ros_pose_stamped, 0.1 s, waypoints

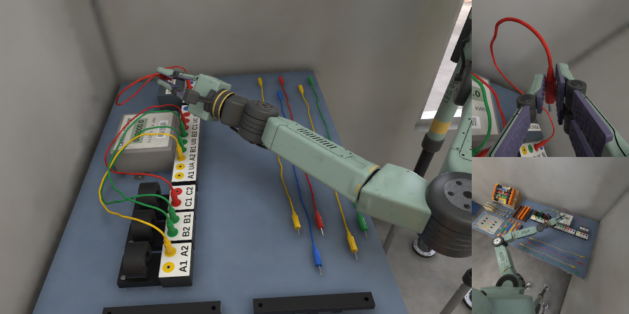R 798 -346 219, 49 -87 9, -54 -22 82, 12. Base. Camera 924 365 617, -26 -69 -68, -91 41 -6
pose: {position: {x: 0.7981, y: -0.3457, z: 0.2189}, orientation: {x: 0.673, y: -0.033, z: 0.394, w: 0.625}}
gripper: {position: 0.0116}
base: {forward: 0.0000, left: 0.0000, turn_left: 0.000}

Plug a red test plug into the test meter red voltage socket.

pose: {position: {x: 0.7582, y: -0.3842, z: 0.1732}, orientation: {x: 0.737, y: -0.069, z: 0.539, w: 0.401}}
gripper: {position: 0.0000}
base: {forward: 0.0001, left: 0.0005, turn_left: 0.001}
